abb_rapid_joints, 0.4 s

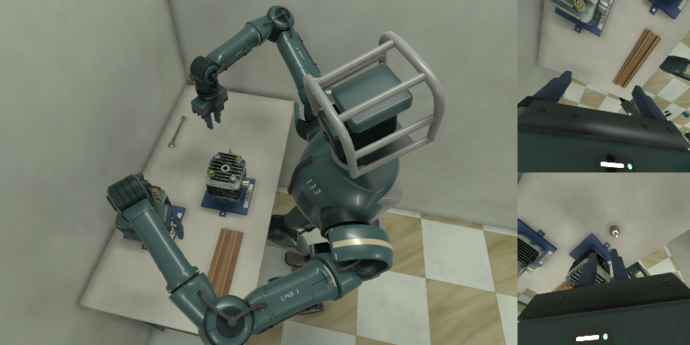R joints 138 58 -125 114 -65 88 89, 391 -271 241, -1 1 -100, -66 -75 0, 25. L joints 106 28 -85 79 -78 104 -37, 510 132 277, 1 0 -100, -100 1 -1, 110. Torso joints 351. Base. Camera 271 432 1016, -3 -54 -84, -100 3 1
T_ROB_R: MoveAbsJ [137.9,57.8,-124.7,113.8,-64.7,88.1,89.5], vmax, fine, tool0;
T_ROB_R: g_MoveTo 25.3;
T_ROB_L: MoveAbsJ [105.9,27.6,-85.1,79.4,-78.3,104.1,-36.9], vmax, fine, tool0;
T_ROB_L: g_MoveTo 110.0;
Set_torso [351.5];
Set_base [0.0,0.0,0.0];

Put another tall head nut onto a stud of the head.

T_ROB_R: MoveAbsJ [129.8,70.2,-124.1,104.9,-76.6,91.1,50.4], vmax, fine, tool0;
Set_base [0.0,0.2,0.0];
